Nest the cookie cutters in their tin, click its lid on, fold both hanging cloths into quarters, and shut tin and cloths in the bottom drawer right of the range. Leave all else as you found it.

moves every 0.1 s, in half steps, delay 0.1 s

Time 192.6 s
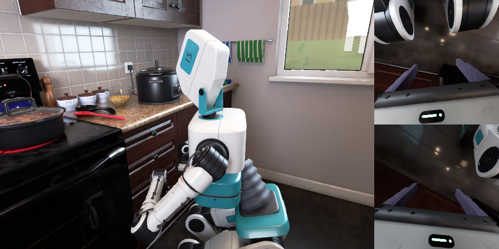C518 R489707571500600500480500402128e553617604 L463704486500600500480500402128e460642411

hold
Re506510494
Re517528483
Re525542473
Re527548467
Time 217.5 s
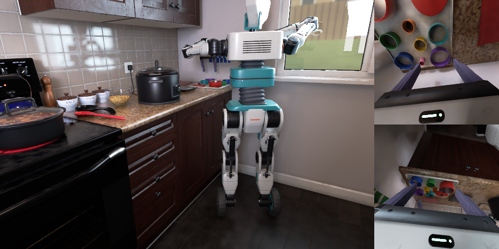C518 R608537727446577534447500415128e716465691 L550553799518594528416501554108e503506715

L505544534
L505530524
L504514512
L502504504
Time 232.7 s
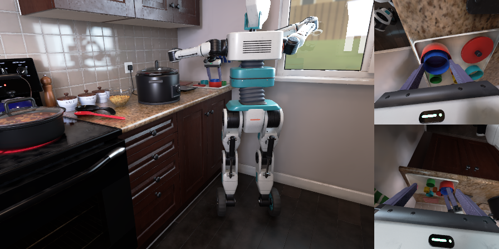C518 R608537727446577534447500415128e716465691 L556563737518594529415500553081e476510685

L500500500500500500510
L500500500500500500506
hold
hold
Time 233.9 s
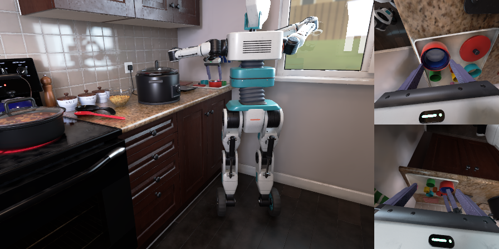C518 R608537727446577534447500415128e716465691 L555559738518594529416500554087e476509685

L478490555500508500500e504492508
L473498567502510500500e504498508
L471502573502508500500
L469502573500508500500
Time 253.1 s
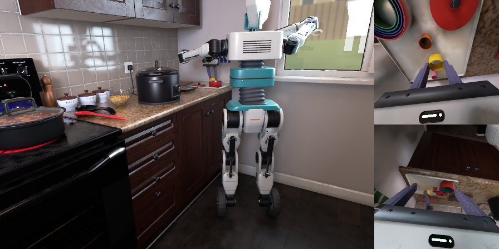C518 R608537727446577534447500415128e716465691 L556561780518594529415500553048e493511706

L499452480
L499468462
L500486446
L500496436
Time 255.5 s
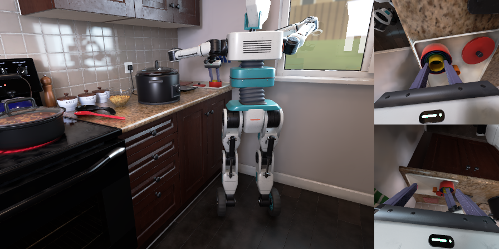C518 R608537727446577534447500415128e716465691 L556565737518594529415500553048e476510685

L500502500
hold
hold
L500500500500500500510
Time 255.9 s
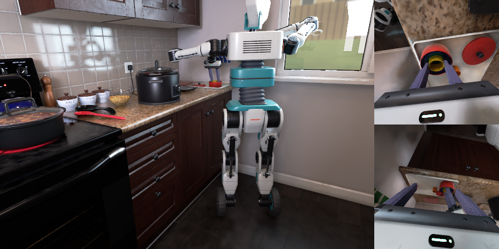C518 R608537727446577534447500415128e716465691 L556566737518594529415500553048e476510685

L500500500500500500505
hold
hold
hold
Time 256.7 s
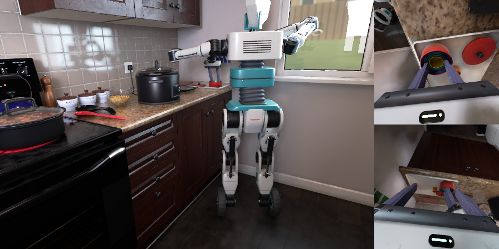C518 R608537727446577534447500415128e716465691 L556566737518594529415500553053e476510685

hold
L500486500
L500472502
L498466510
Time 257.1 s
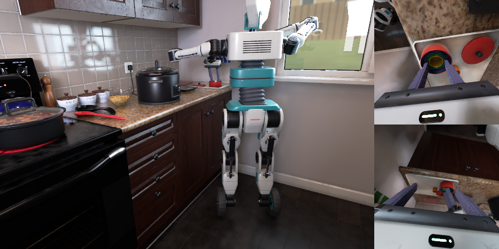C518 R608537727446577534447500415128e716465691 L556564737518594529415500553053e476510685

L495466522
L492478542502500500500
L488492558
L485500567
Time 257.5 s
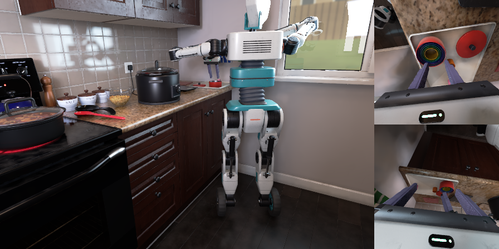C518 R608537727446577534447500415128e716465691 L554558746518594529415500553053e478508688

L487504570
L488508566
L488514560
L490524542
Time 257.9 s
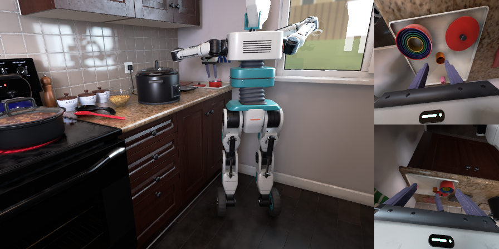C518 R608537727446577534447500415128e716465691 L551559759518594529415500553053e481510693

L495534522
L498532508
L500526502
L500522500
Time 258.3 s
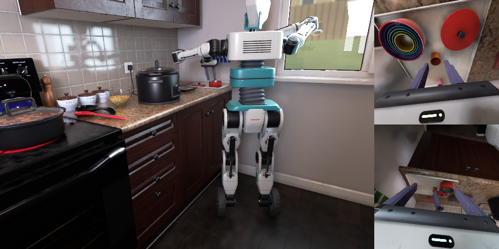C518 R608537727446577534447500415128e716465691 L551566763518594529415500553053e483513694

L500518500
L500518500e498498498
L500518498
hold
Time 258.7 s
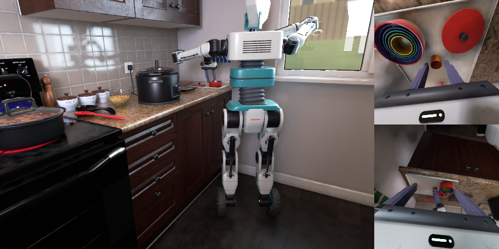C518 R608537727446577534447500415128e716465691 L551570763518594530415500553053e483513694

hold
L500500500
L500500500500500500496
hold
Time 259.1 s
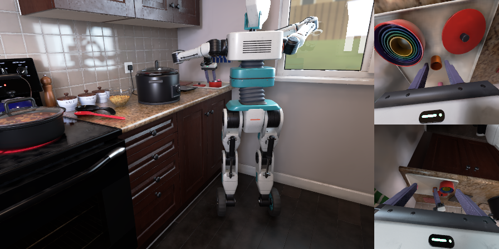C518 R608537727446577534447500415128e716465691 L551571763518594530415500553053e482513694

hold
L500500500500500500496
hold
L500500500500500500496
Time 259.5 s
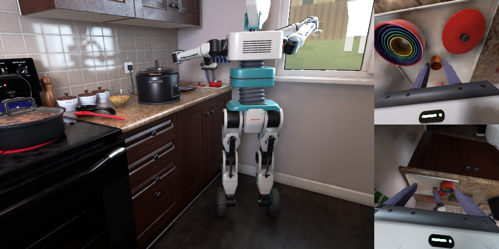C518 R608537727446577534447500415128e716465691 L551571763518594530415500553045e482513693

hold
L500500500500500500496
hold
L500500502500500500496
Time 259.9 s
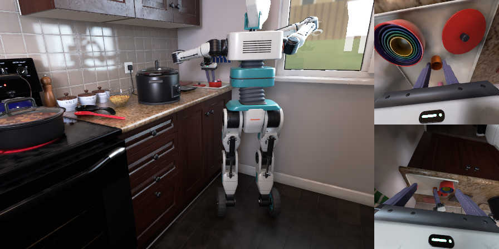C518 R608537727446577534447500415128e716465691 L551571763518594530415500553038e482513693

hold
L500500500
hold
hold
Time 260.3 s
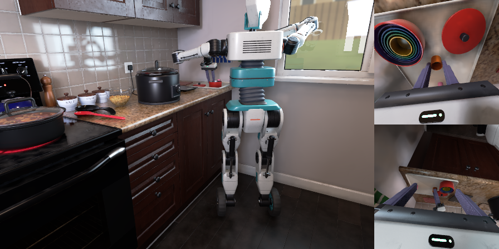C518 R608537727446577534447500415128e716465691 L551571763518594530415500553037e482513694

L500488500
L500472500
L500456500
L500446498498500500500
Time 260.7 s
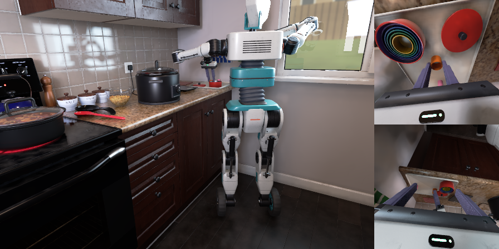C518 R608537727446577534447500415128e716465691 L551567763518594530415500553037e482512694

L502446492
L503452484
L507468464
L510486446
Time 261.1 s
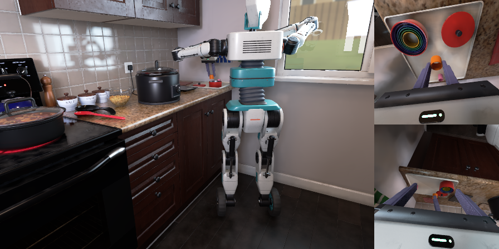C518 R608537727446577534447500415128e716465691 L551555759518594529415500553037e482508694

L512494438
L512498434498502500500
L514502434
L512506438
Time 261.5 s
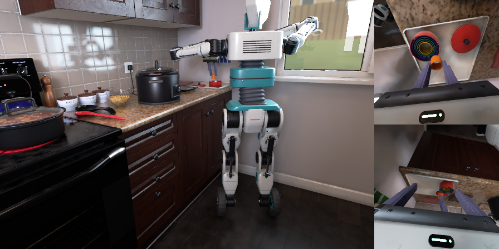C518 R608537727445577534447500415128e716465691 L554554745518594529416500554037e478507689

L510514452
L507522468
L503524484
L500522496
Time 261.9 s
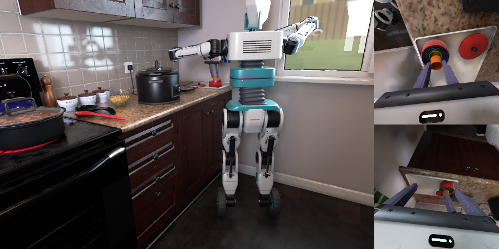C518 R608537727446577534447500415128e716465691 L556558737518594528416500554037e477508686

L500514500
L500506500
L500508500
L500514500
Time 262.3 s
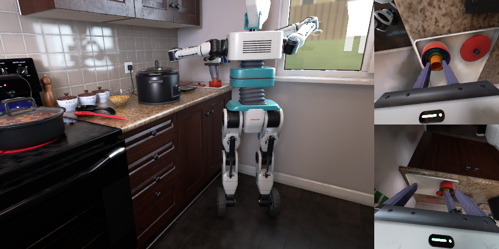C518 R608537727446577534447500415128e716465691 L556560737518594528416500554037e477509685

L500516502
L500516500e500498498
L500518500
L500516500
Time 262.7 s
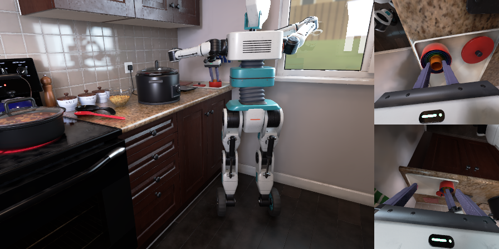C518 R608537727446577534447500415128e716465691 L556565737518594528416500554037e476510685

hold
L500502500
hold
hold
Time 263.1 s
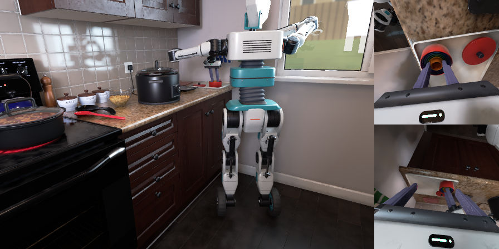C518 R608537727446577534447500415128e716465691 L556566737518594528416500554037e476510685

L500500500500500500510
L500500500500500500505
hold
hold
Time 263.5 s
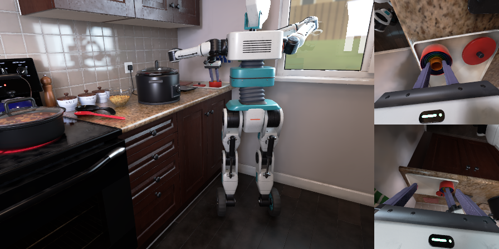C518 R608537727446577534447500415128e716465691 L556566737518594528416500554037e476510685

hold
hold
hold
hold
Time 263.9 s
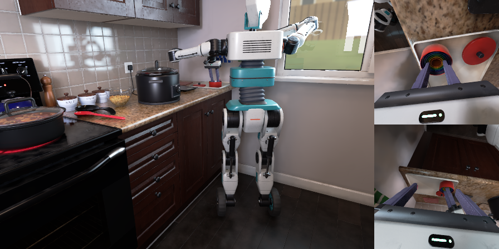C518 R608537727446577534447500415128e716465691 L556566737518594528416500554042e476510685

L500486500
L500470502
L504464512502498500500
L507466526
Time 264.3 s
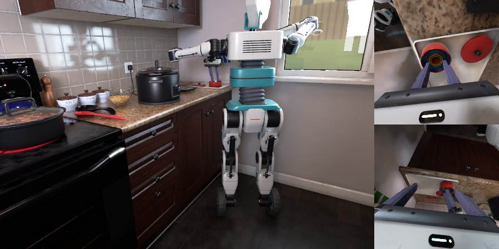C518 R608537727446577534447500415128e716465691 L556562737518594529416500554042e476509685

L510480546
L514494565
L515502573
L515504573
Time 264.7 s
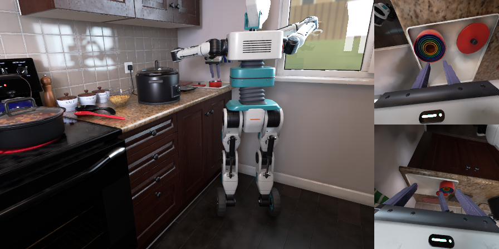C518 R608537727446577534447500415128e716465691 L558558749518594529415500553042e481509692

L515504573
L515504575e536500541
L517504577e537498539
L517502575e539500537
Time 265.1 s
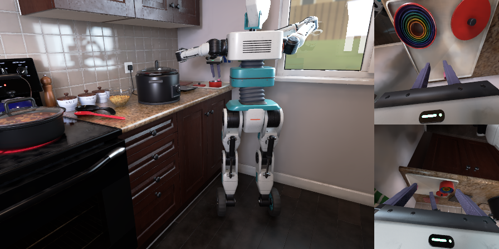C518 R608537727446577534447500415128e716465691 L562559768518594529415500553042e491511704

L515502575
L515504575
L517506573
L517510569
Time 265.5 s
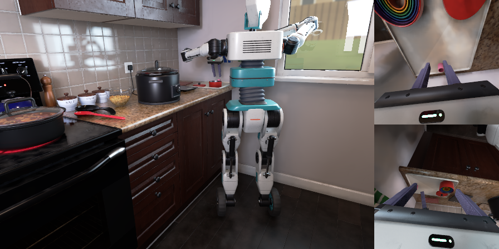C518 R608537727446577534447500415128e716465691 L566560782518594528415500553042e499511711

L518520557
L516528543
L513528529
L509522518
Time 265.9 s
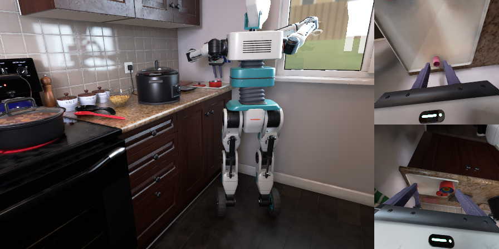C518 R608537727446577534447500415128e716465691 L570565794518594529415500553042e510513717

L508520512
L504518508
L504518504
L502516504
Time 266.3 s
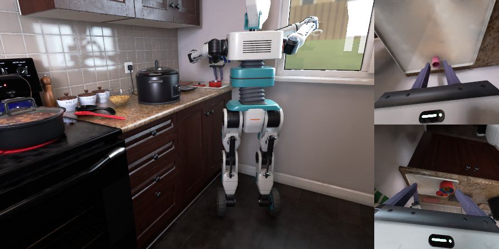C518 R608537727446577534447500415128e716465691 L571569796518594529415500553042e512514718

L502510502
hold
hold
hold
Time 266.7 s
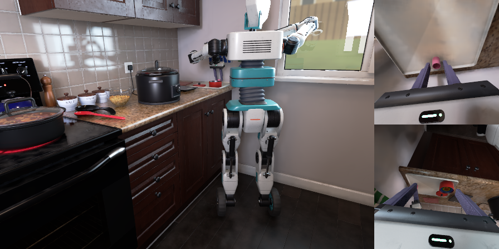C518 R608537727446577534447500415128e716465691 L571571796518594529415500553042e512515718

L498500500500500500496
hold
hold
hold
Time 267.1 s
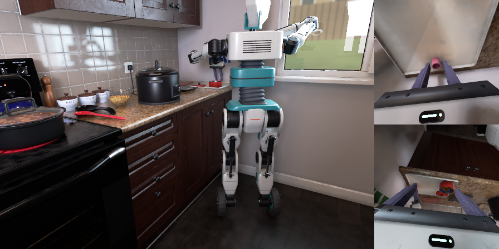C518 R608537727446577534447500415128e716465691 L571571796518594529415500553038e512515718

L500500500500500500496
hold
L500500502500500500496
hold
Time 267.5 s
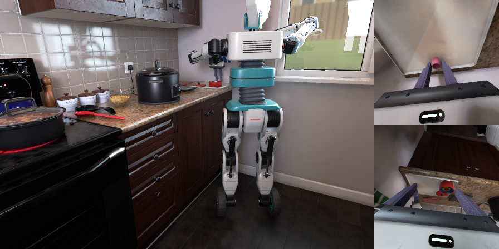C518 R608537727446577534447500415128e716465691 L571571796518594529415500553030e512515718

L502498500500500500496
hold
L500500500500500500496
hold
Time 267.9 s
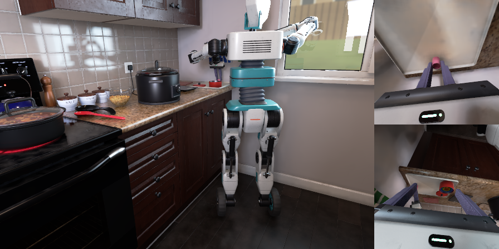C518 R608537727446577534447500415128e716465691 L571571796518594529415500553026e513515718

hold
hold
L498488496
L494474490
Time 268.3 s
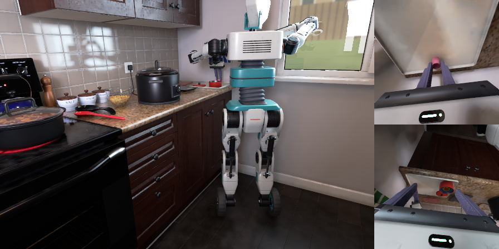C518 R608537727446577534447500415128e716465691 L571570796518594529415500553026e512515718

L491464480e478482493
L487462465498502500500e468480487
L484466453
L482468445
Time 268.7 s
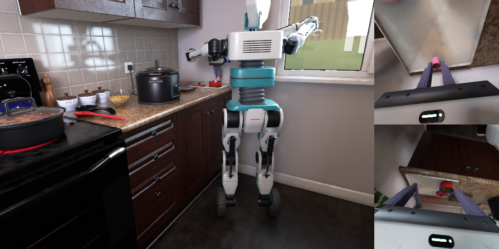C518 R608537727445577534447500415128e716465691 L568562789518594529416500554026e505511715

L480472441
L480474439
L482478437
L482484435
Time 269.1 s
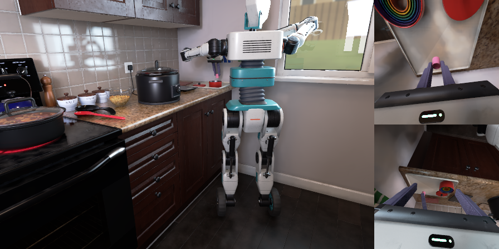C518 R608537727445577534447499415128e716465691 L564556775518594529416500554026e496510709

L485492433
L485496431
L487500431e461492463
L487502431
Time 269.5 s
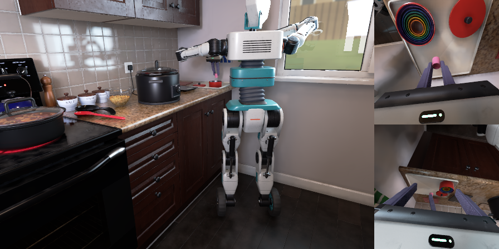C518 R608537727445577534447499415128e716465691 L561554762518594529416500554026e489510703

L487500431
L487498431
L487502431
L488504436
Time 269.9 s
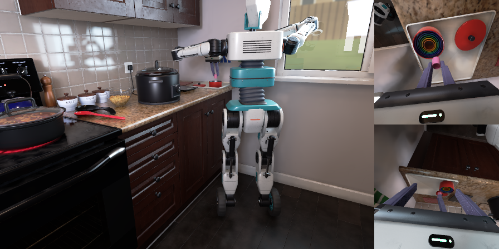C518 R608537727445577534447500415128e716465691 L557554745518594529416500554026e480508691

L490512452
L493520468
L497524484
L500524496
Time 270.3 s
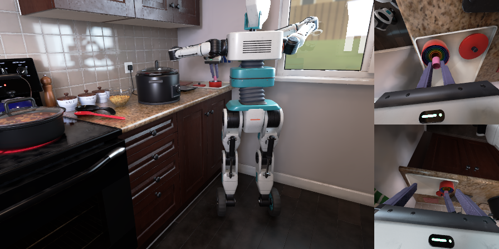C518 R608537727446577534447500415128e716465691 L556558737518594529416500554026e477508686

L500514500
L500506500
L500508500
L500514500
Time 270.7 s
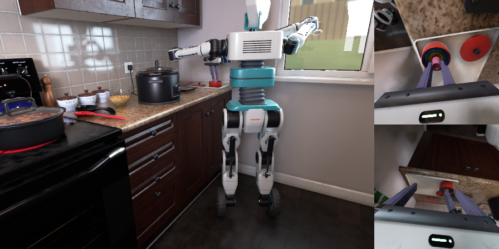C518 R608537727446577534447500415128e716465691 L556561737518594529416500554026e477509685

L500516502
L500516500
L500518500
L500516500
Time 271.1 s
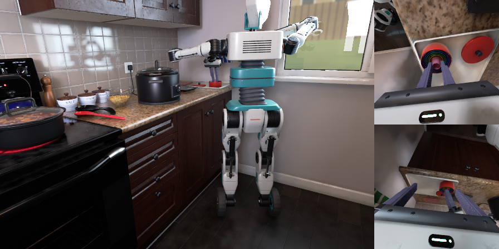C518 R608537727446577534447500415128e716465691 L556564737518594529416500554026e476510685

L500510500
hold
hold
L500500500500500500510
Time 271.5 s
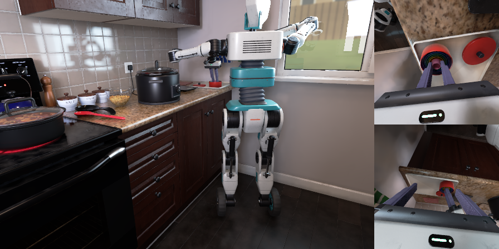C518 R608537727446577534447500415128e716465691 L556566737518594529416500554026e476511685

L500500500500500500507
hold
hold
hold
